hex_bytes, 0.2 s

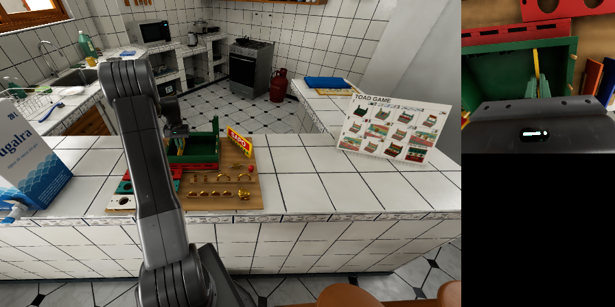R -251 592 702, 0 100 0, -100 0 -2, 5. Base. Head -32 42. Camera 675, 0 67 74, 100 0 0

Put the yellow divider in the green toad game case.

8017FF8738027F0800FFF800800800800800
